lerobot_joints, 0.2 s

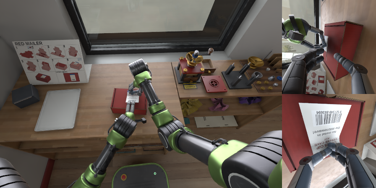R joints -20 23 87 -15 -113 -66, 584 -8 93, 12 43 -89, 11 89 44, 0, tips 0 -1 142, 12 5 145, -12 5 146. L joints -41 -13 125 -12 -92 29, 459 9 126, 88 -14 -45, -44 7 -89, 25, tips 0 22 145, 12 -21 147, -12 -21 147. Torso joints 627. Base. Camera 98 -7 819, 54 -6 -84, -10 -99 0
{"right_j1.pos": -20.3, "right_j2.pos": 23.4, "right_j3.pos": 86.9, "right_j4.pos": -14.9, "right_j5.pos": -113.4, "right_j6.pos": -66.1, "right_grip.pos": 0, "right_thumb_x.pos": 0.0, "right_thumb_y.pos": -0.8, "right_thumb_z.pos": 141.9, "right_index_x.pos": 11.5, "right_index_y.pos": 5.4, "right_index_z.pos": 145.2, "right_middle_x.pos": -11.5, "right_middle_y.pos": 4.6, "right_middle_z.pos": 145.5, "left_j1.pos": -40.9, "left_j2.pos": -13.1, "left_j3.pos": 125.2, "left_j4.pos": -12.0, "left_j5.pos": -91.8, "left_j6.pos": 29.2, "left_grip.pos": 20, "left_thumb_x.pos": 0.0, "left_thumb_y.pos": 21.6, "left_thumb_z.pos": 145.3, "left_index_x.pos": 11.5, "left_index_y.pos": -20.9, "left_index_z.pos": 146.7, "left_middle_x.pos": -11.5, "left_middle_y.pos": -20.5, "left_middle_z.pos": 146.6, "t1.pos": 626.6, "forward.pos": 0.0, "left.pos": 0.0, "turn_left.pos": 0.0}

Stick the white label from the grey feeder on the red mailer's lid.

{"right_j1.pos": -20.6, "right_j2.pos": 23.1, "right_j3.pos": 85.7, "right_j4.pos": -15.4, "right_j5.pos": -112.2, "right_j6.pos": -65.7, "right_grip.pos": 0, "right_thumb_x.pos": 0.0, "right_thumb_y.pos": 4.2, "right_thumb_z.pos": 138.9, "right_index_x.pos": 11.5, "right_index_y.pos": -3.6, "right_index_z.pos": 142.2, "right_middle_x.pos": -11.5, "right_middle_y.pos": -2.4, "right_middle_z.pos": 142.5, "left_j1.pos": -40.8, "left_j2.pos": -12.9, "left_j3.pos": 125.1, "left_j4.pos": -11.9, "left_j5.pos": -92.0, "left_j6.pos": 29.0, "left_grip.pos": 21, "left_thumb_x.pos": 0.0, "left_thumb_y.pos": 22.2, "left_thumb_z.pos": 145.0, "left_index_x.pos": 11.5, "left_index_y.pos": -20.3, "left_index_z.pos": 146.8, "left_middle_x.pos": -11.5, "left_middle_y.pos": -20.4, "left_middle_z.pos": 146.6, "t1.pos": 625.7, "forward.pos": 0.1, "left.pos": 0.0, "turn_left.pos": 0.0}
